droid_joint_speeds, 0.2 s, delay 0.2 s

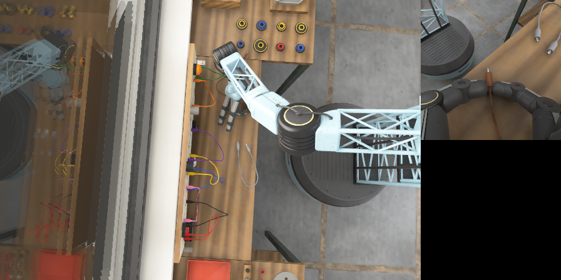R joints -4 102 -52 65 -100 -96 76, 628 -138 9, -39 60 -69, 77 63 11, 6, tips 0 -17 157, 30 124 157, 0 12 161, -30 126 156. Torso joints 805. Base. Camera 792 120 1467, 0 -9 -100, -100 -3 1

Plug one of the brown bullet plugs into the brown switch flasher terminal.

[-0.04, -0.05, -0.03, 0.09, 0.00, -0.03, -0.03, 1.00, 0.000, 0.030, -0.020, 0.000, -0.022, 0.015, 0.000, -0.035, -0.026, 0.000, -0.007, 0.008, -0.003, 0.000, 0.000, 0.00]
